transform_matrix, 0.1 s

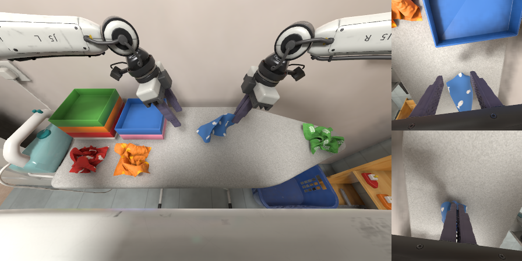R 453 -146 977, 1 23 -97, -100 0 -1, 3. L 452 66 994, 0 -34 -94, 100 1 0, 60. Base. Head 0 55. Camera 142 0 1344, 57 0 -82, 0 -100 0
right matrix: 0.002 -1.000 0.009 0.453 -0.974 0.000 0.225 -0.146 -0.225 -0.009 -0.974 0.977; gripper: 0.003
left matrix: -0.006 1.000 0.001 0.452 0.941 0.006 -0.339 0.066 -0.339 -0.001 -0.941 0.994; gripper: 0.060
base: 0.000 0.000 0.000
head: 0.001 0.959

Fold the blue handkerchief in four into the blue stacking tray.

right matrix: 0.002 -1.000 0.009 0.451 -0.970 0.000 0.242 -0.132 -0.242 -0.009 -0.970 1.021; gripper: 0.005
left matrix: -0.003 1.000 0.009 0.450 0.900 0.007 -0.435 0.070 -0.435 0.007 -0.900 1.001; gripper: 0.054
head: -0.001 0.958
